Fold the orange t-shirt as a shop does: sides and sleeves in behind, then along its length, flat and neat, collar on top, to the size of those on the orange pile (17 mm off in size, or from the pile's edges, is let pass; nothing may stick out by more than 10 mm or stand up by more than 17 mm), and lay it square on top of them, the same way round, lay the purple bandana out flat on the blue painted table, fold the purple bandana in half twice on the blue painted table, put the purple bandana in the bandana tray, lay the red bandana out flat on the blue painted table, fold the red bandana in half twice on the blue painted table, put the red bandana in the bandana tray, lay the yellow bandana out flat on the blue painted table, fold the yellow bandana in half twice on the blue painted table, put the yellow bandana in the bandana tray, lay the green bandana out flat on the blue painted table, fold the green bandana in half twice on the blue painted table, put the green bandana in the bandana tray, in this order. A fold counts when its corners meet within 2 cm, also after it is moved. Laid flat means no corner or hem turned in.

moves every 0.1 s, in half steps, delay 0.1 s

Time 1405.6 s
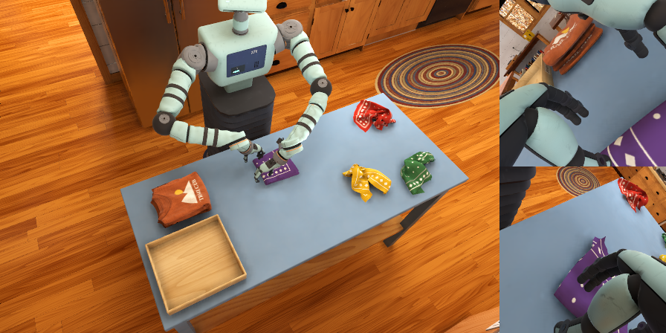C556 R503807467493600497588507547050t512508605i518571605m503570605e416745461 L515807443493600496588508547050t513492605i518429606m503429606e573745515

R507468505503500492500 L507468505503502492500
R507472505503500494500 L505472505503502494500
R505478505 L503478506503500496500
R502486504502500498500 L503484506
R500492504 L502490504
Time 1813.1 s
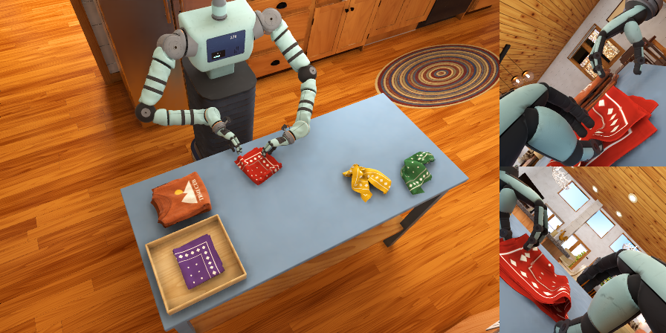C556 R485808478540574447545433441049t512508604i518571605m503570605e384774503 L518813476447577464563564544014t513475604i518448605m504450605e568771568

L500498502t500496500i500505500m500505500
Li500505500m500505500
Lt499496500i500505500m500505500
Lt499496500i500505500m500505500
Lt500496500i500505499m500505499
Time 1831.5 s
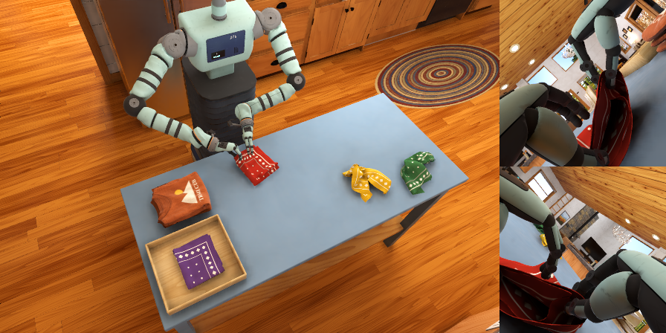C556 R488804465559579482576439477000t513530606i520542606m503542606e379755494 L499810478513574434486567573041t512487605i518434605m503433606e554774558

L506498485
L506498485
L506498487
L505498489
L505496491e497488490
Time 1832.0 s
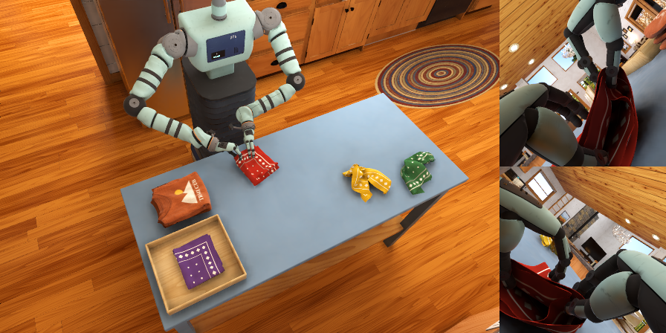C556 R488804465559579482576439477000t513530606i520542606m503542606e379755494 L500811473513574434486567573041t512487605i518434605m503433606e553773556

L503496496
L504498498
hold
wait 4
L502496504
hold
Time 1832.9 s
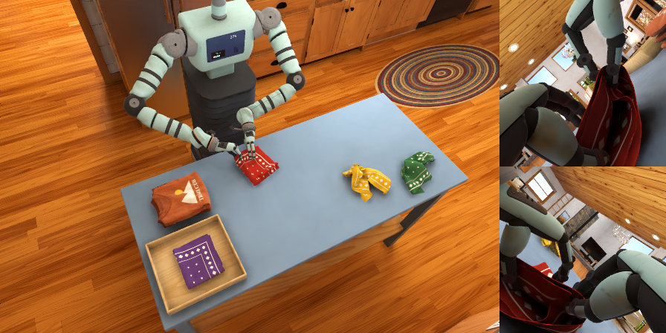C556 R488804465559579482576439477000t513530606i520542606m503542606e379755494 L501811472513574434486567573041t512487605i518434605m503433606e553771555

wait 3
L500498502
hold
L500500502
hold
L500500504
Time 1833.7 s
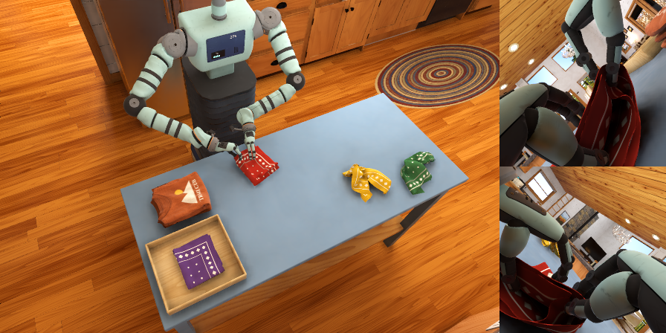C556 R488804465559579482576439477000t513530606i520542606m503542606e379755494 L501811472513574434486567573041t512487605i518434605m503433606e553771555

L500500504
L500500502
hold
L500498502502500500500
Lt501501500
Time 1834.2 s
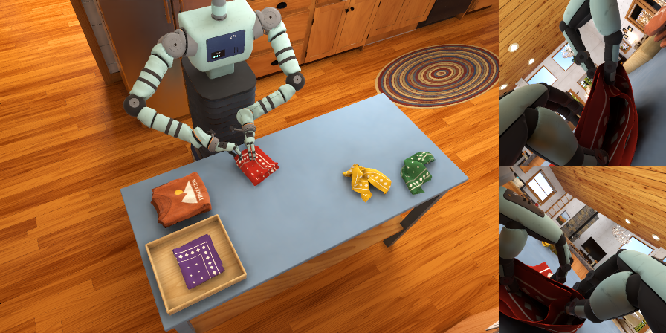C556 R488804465559579482576439477000t513530606i520542606m503542606e379755494 L501812472513574434486567573041t512487605i518434605m503433606e553771555

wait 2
Lt500502500
L500500502
hold
L500502504t501503500
hold
L502500502t501504500
Lt501505500
Lt501506500
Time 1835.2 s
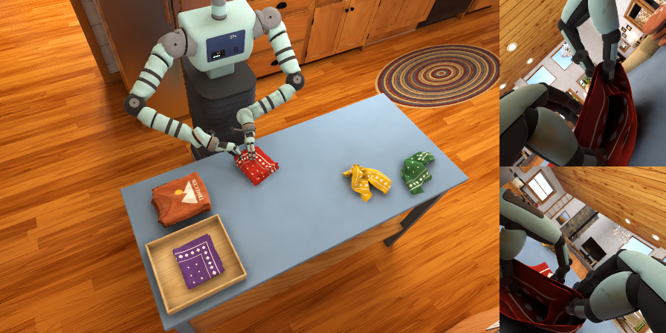C556 R488804465559579482576439477000t513530606i520542606m503542606e380756494 L501812472513575435486566573040t513486604i518434605m503433606e553771555

hold
L500500502
Lt500506500
Lt500507500
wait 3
R500498502 Lt500508501
R498500500
R498502498
R498504498
R496506499 Lt501509500
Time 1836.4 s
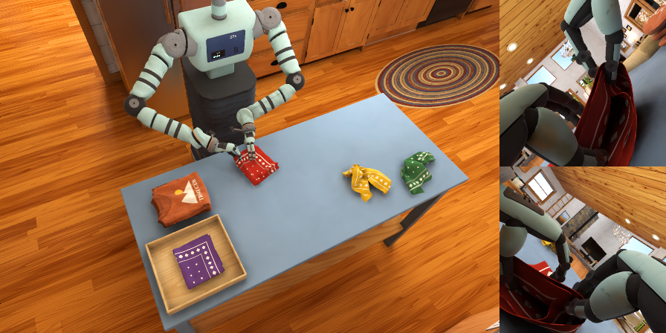C556 R488804464559579482576439477000t513530606i520542606m503542606e379757495 L501812472513575435486566573040t513487604i518434605m503433606e553771555

R496508497498500498500
R495508495
R494508497 L500500502t501510500
R494508497
R495508495
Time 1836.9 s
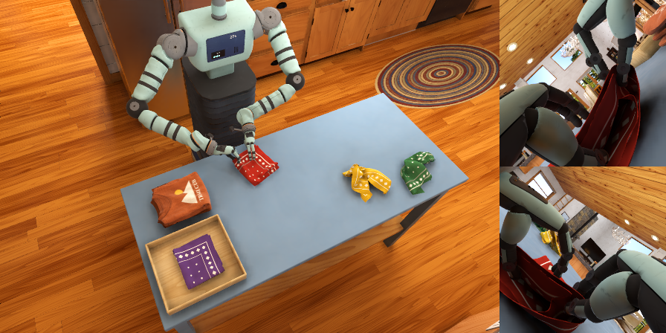C556 R486807463559579482575438477000t513530606i520542606m503542606e378767501 L501812472513575435486566573041t513487604i518434605m503433606e553771555

R495508495
R496508497500502500500
R494506497 L500500502
R496504499 Lt501510500
R498504498 L500500504
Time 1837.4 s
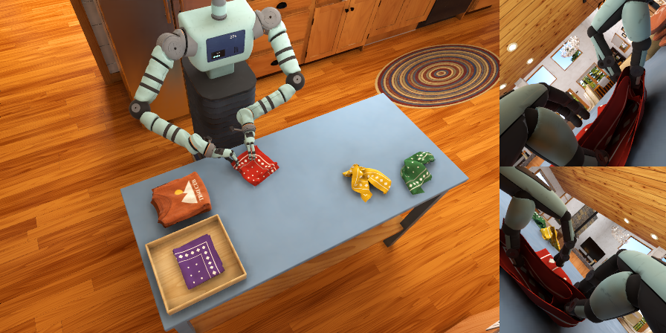C556 R484810461559579482575438477000t513530606i520542606m503542606e378773506 L501812472513575435486566573042t513488604i518434605m503433606e553771555

R498502498
hold
R500498502 L500500502t500509500
L500498502
hold
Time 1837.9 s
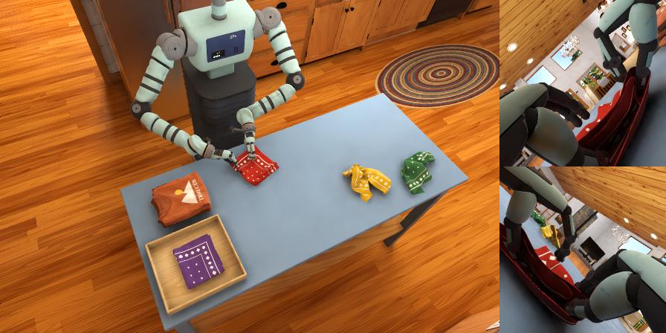C556 R484811460559579482575438477000t513530606i520542606m503542606e378775507 L501812472513575435486566573042t513488604i518434605m503433606e553771555

hold
R502498502
R502500502 Lt500507500
R502502500
R502504500
R502504500 Lt500506500
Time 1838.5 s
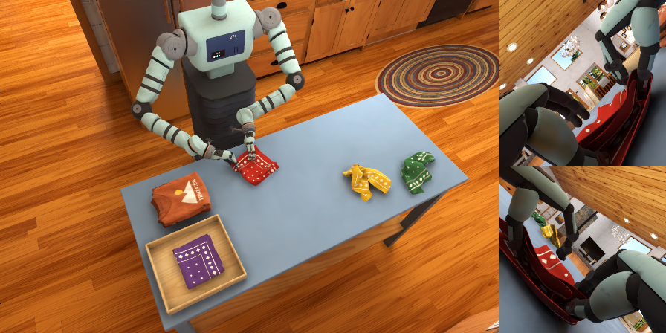C556 R484812460559578482575438477000t513530606i520542606m503542606e379776508 L501812472513575435486566573043t513490604i518434605m503433606e553771555

R502502498498500502500
R502502500
R502502500
Lt500505501
hold
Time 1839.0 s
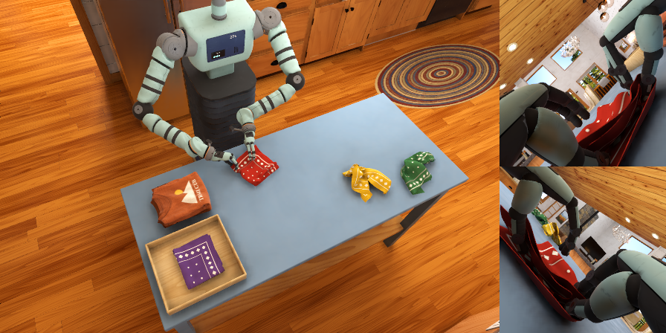C556 R484814459558579481576439477000t513530606i520542606m503542606e380777508 L501812472513575435486566573043t513489604i518434605m503433606e553771555

hold
Lt499505500
R502496502t501515495i497492497m500495498
R504496501t500508497i498499499m500501499 Lt499505499
R504496500502498500500t500499499i499507500m500508500
R504494500t500496499i500509500m501511500 Lt500504499
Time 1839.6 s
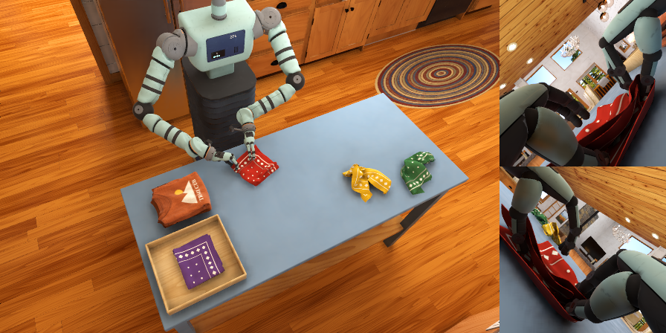C556 R485814459558579482576439477000t512530605i518543606m503543606e381777508 L501812472513575435486566574043t513489605i518434605m503433606e553771555

R506494501t500501499i500505499m501504499
R506494503t500496499i500508499m500505499
R504492503t500492500i500509500m500507500
R502492502t500492500 L502500504
R502492504t500496500i500503500m500503500
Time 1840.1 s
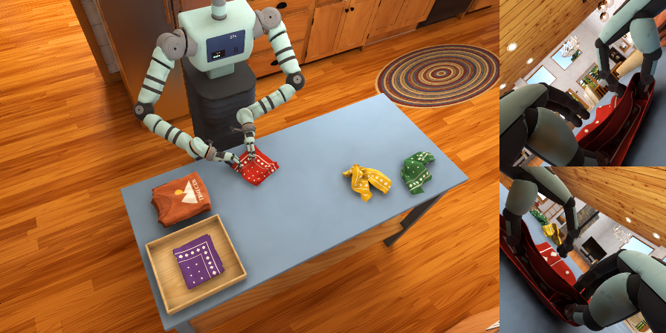C556 R486813458559579482576439477017t513525604i518554605m504554605e381777507 L501812472513575435486566573043t513489604i518434605m503433606e553771555

R501492506t500494500i500505500m500506500 Lt499503501
R499494506t500495500i500505500 L500500502
R497494506
R495496509 L502502502
R493496509
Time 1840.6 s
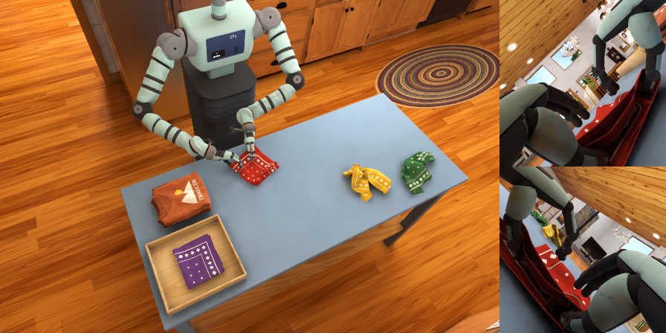C556 R485812459559579482576439477031t513518604i518561605m504561605e380775506 L501812472513575435486566573042t513488605i518434605m503433606e553771555

R493496509 L502500502t499504500
R491496511
R490496513
R488496516 Lt499505500
R488496514 L502502502
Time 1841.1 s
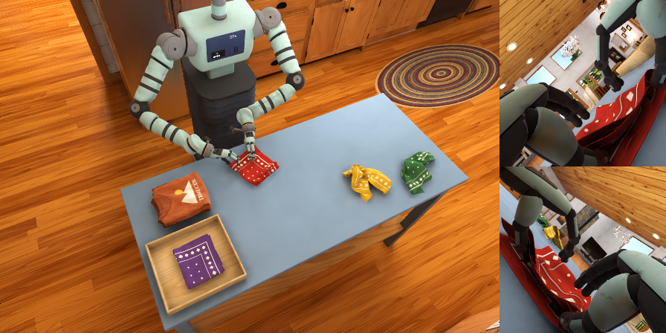C556 R482812462559579482576439477031t512518604i518562605m503562606e377775507 L501812472513575435486566574041t513487605i518434605m503433606e553771555

R488496514
R487498512 L502500502
R487496510
R487494508500502500500
R487494508
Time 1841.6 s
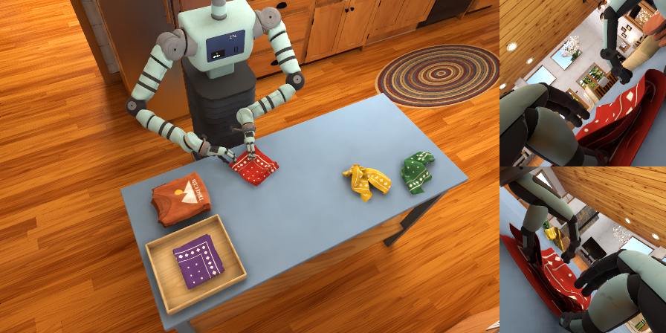C556 R478812465559579482576439477032t512518604i518562605m503562606e373774510 L501812472513575435486566574041t513487605i518434605m503433606e553772555

R485492508500502500500
R482488504500506500500 Lt499506499
R482486504500508500500
R482486504500506500500
R484484502500506500500 L502500502
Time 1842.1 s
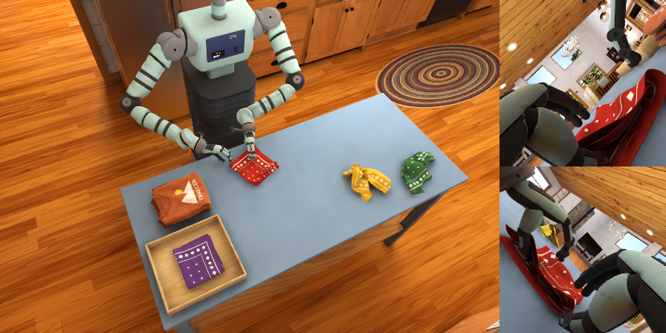C556 R473810466558579479574439473032t512518604i518562605m503562606e368769510 L501812472513575435486566573042t513488604i518434605m503433606e553772555

R486484502500508500500 L502502502
R488488503500506500500e492464483
R492490501498504500500e495478491 L502500502t499505501
R496494500e497488494
Re500496498
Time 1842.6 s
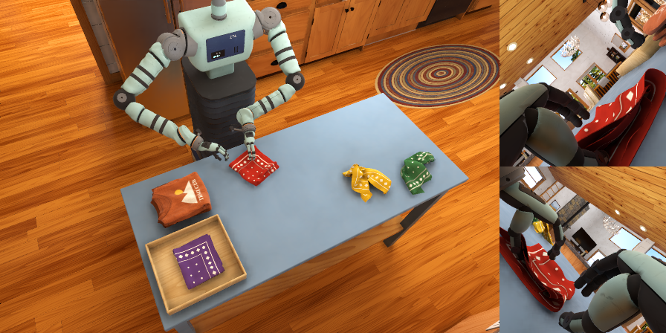C556 R470807465557579476573438469032t512518604i518562605m504562606e365760507 L501812472513575435486566573042t513488604i518434605m503433606e553772555

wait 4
L502500502
R502496502 Lt499506501
hold
R502496504
hold
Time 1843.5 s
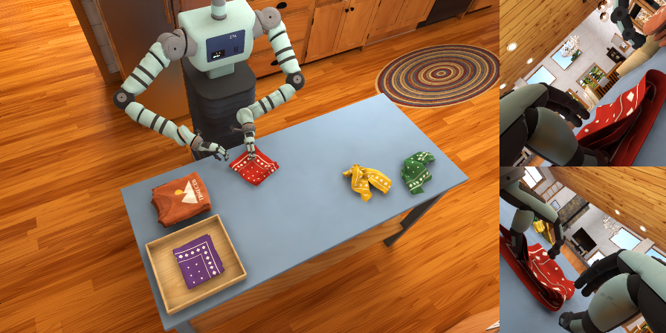C556 R470807465557579476573438469032t512518604i518562605m504562606e365759506 L501812472513575435486566574042t513488605i518434605m503433606e553772555

R502496502 Lt499506500
L502498502
hold
L502498502498500500500t499505499
L502496502
L502494504498500500500
hold
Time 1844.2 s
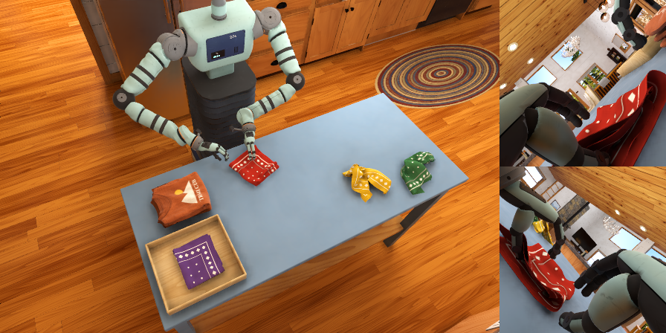C556 R470807465557579476573438469032t512518604i518562605m503562606e365759506 L501811472513575435486567573044t513490605i518434605m503433606e553772556

L503496506t499501500
L501498510t499500500
L498498512t499499500
L496496517t500499500
L496496519t500499500
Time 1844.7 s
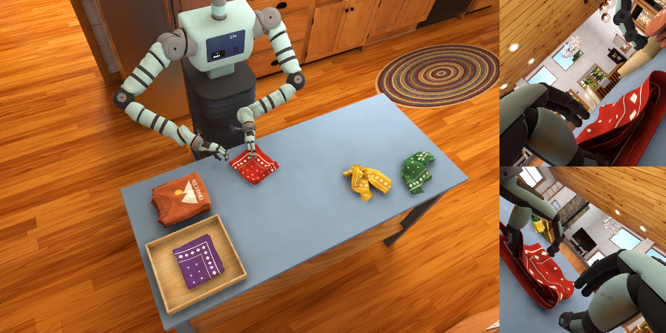C556 R470807465557579476573438469032t512518604i518562605m503562606e365759506 L501811473513574434486567573045t512491604i518434605m503433606e554772557

L496498519t501497500
L497498521
L497498523
L495498523
L497498523e502502504
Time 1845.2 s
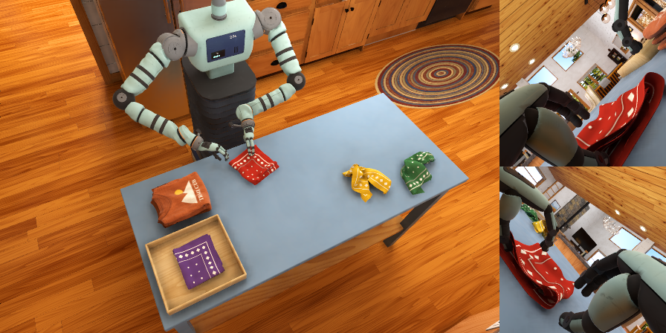C556 R470807465557579476573438469032t512518604i518562605m504562606e365759506 L500811478513574434486567573043t512489604i518434605m503433606e554775559

L497498523
L499498520
L499498520
L501496522500502500500
L505494522500504500500
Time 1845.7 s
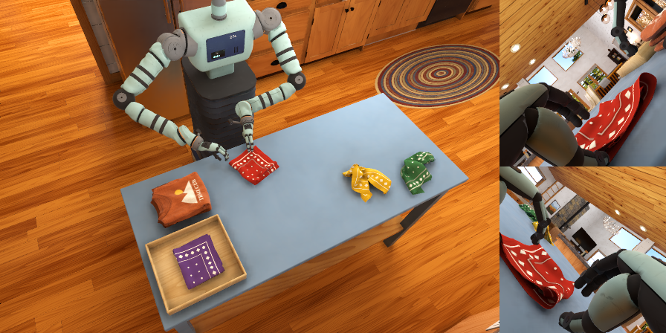C556 R470807465557579476573438469032t512518604i518562605m504562606e365759506 L499811484513574434486567573042t512488604i518434605m503433606e555776562

L507494523500506500500
L509494527500508500500
L509492525500510500500
L509492523500510500500
L508492517500506500500
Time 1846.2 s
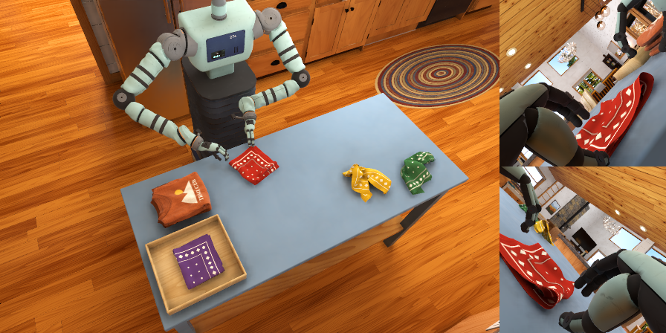C556 R470807465557579476573438469032t512518604i518562605m504562606e365759506 L500810490508574434491567574042t512488604i518434605m503433606e561775565

L505494511498504500500e512486499
Le507490495
hold
hold
hold
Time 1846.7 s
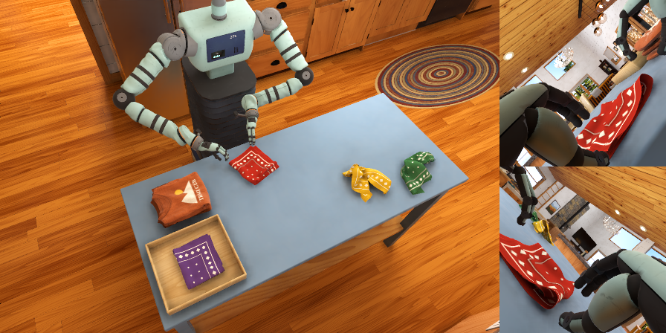C556 R470807465557579476573438469032t512518604i518562605m504562606e365759506 L501810492506574433494567574042t512488604i518434605m503433606e564772565

L502498504500504500500t500497500i500503500m500503500
L503498506500508500500t501497500i500502500m500502500
L503498506500512500500t501492499i500505499m500503499
L503498506500518500500t500499500i500501500m500501500
L505498505500522500500t500495500i500504500m500503500
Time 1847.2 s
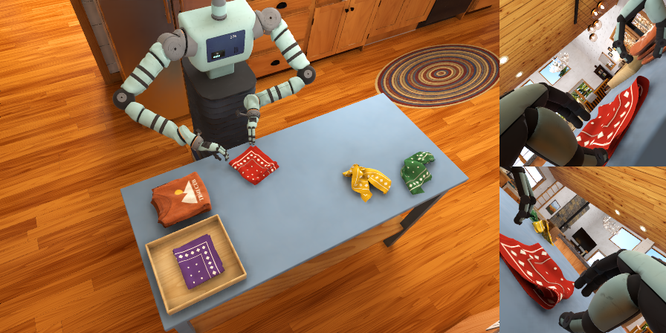C556 R470807465557579476573438469032t512518604i518562605m503562606e365759506 L501810493501574433499567574035t513484604i518437605m503436605e566770565

L505500505500526500500t500502500i500499500m500501500
L505500507500528500500t500501500i500499500
L505500507502528502500m500499500e523454493
L505500507502528502500e519454492
L505498507500528500500
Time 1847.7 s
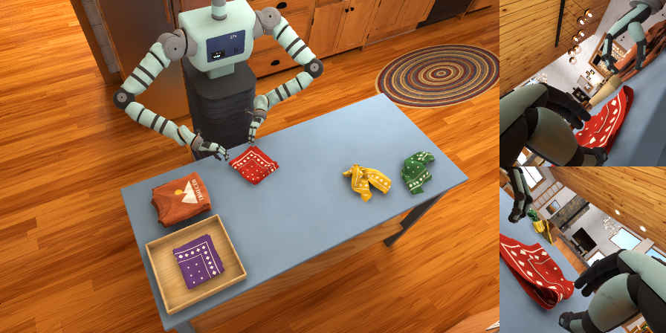C556 R470807465557579476573438469032t512518604i518562605m504562606e365759506 L502810494484574435517567572035t513484604i518437605m503437605e573759564

L505498507500524500500
L503500506500520500500
L503500506500514500500
L500498504500510500500
L500496502
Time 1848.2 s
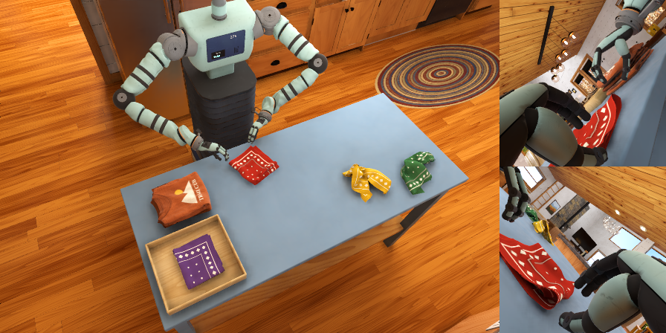C556 R470807465557579476573438469032t512518604i518562605m503562606e365759506 L502811495472574439531567568035t513484604i518436605m503436605e577753565

hold
hold
L500498500
L498500498
L496500497
L495500495
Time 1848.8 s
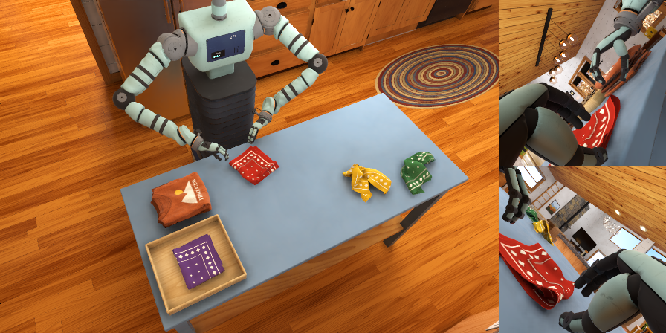C556 R470807465557579476573438469032t512518604i518562605m504562606e365759506 L502811495471574440532567567035t513484604i518436605m503436605e577752564

L495500493
L495502491
L495500491
L495498493
L495498493e490496487
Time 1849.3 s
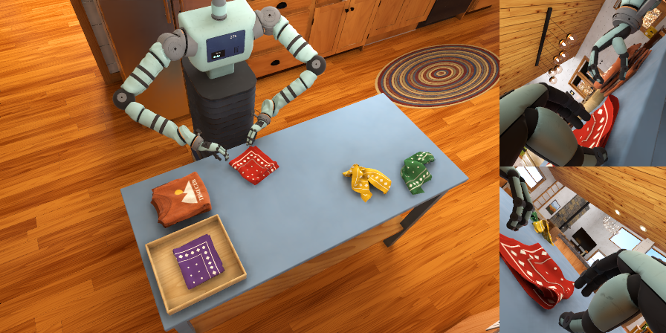C556 R470807465557579476573438469032t512518604i518562605m504562606e365759506 L501812492471574440532567567035t513484604i518436605m503436605e575754563

L497498494
L497498494
L497496494
L497496494
L497496494
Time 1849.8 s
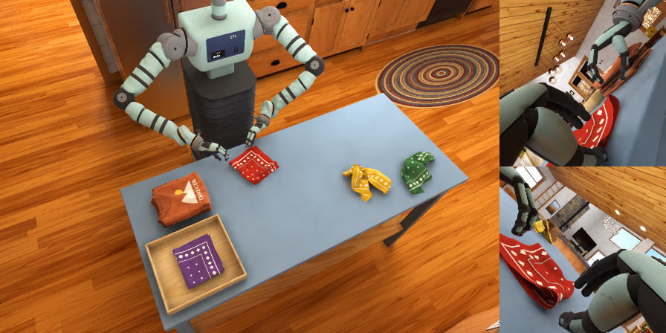C556 R470807465557579476573438469032t512518604i518562605m504562606e365759506 L500812489471574440532567567035t513485604i518436605m503436605e573753560

L497496494
L498496496
L498496496
L497494494
L497494494
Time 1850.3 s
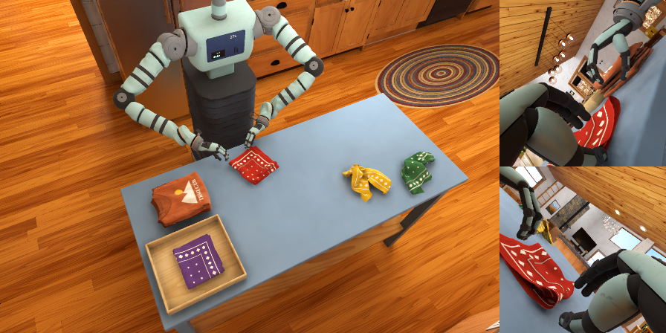C556 R470807465557579476573438469032t512518604i518562605m504562606e365759506 L499812488471574440532567567035t513485604i518436605m503436605e572753559

L498494496
L498494498
L498494498
hold
L500496500
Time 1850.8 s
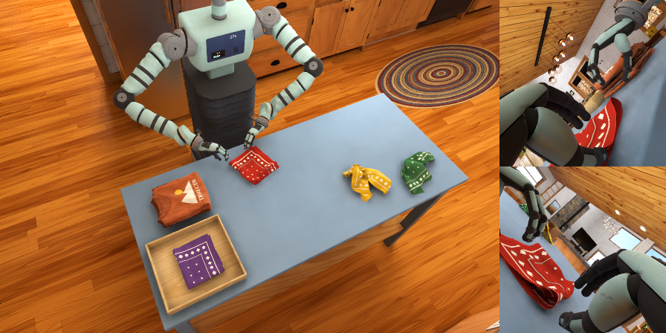C556 R470807465557579476573438469032t512518604i518562605m504562606e365759506 L498811486471574440532567567035t513485604i518436605m503436605e571753558

hold
hold
hold
L502498504500498500500t500499500m500501500
L505500505t500495500i500503500m500502500
L505500505t500498500i500502500
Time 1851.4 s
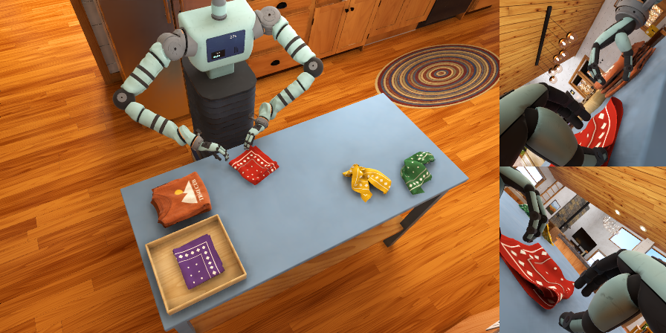C556 R470807465557579476573438469032t512518604i518562605m504562606e365759506 L498811486472574439531567567035t513484604i518436605m503437605e571753558

L503502506t500496500i500505500m500505500
L503502506t500496500i500505500m500505500
L502502504m500505500
L504500503t500497500i500505500m500505500
L505500505t500497500i500505500m500505500
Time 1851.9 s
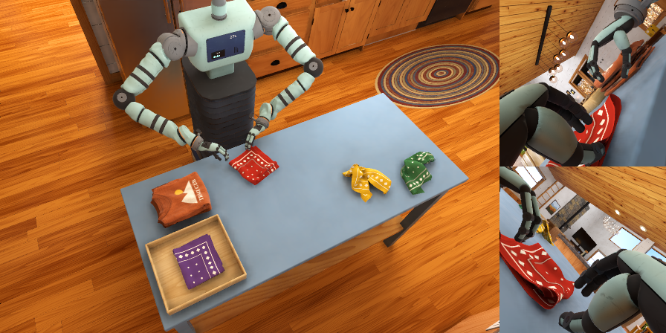C556 R470807465557579476573438469032t512518604i518562605m504562606e365759506 L499813486472574439531567568023t513479604i518443605m503443605e571754559

L503502506t500497500m500505500
L503502506t500497500i500505500m500505500
L505502505t500497500i500505500m500505500
Lt500496500i500505500m500505500
L502500504i500505500m500505500
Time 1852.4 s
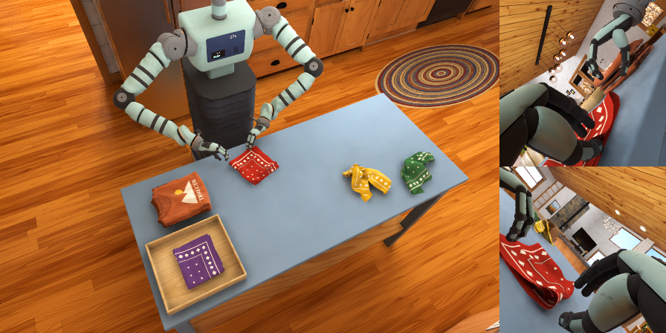C556 R470807465557579476573438469032t512518604i518562605m504562606e365759506 L500814487472574439531567567012t513475604i518450605m503450605e572755560

Lt500496500i500505500m500505500
Lt499496500i500505500m500506500
Lt499496500i500506500m500506500
Lt500496500i500506499m500506499
Lt500496500i500506498m500505499
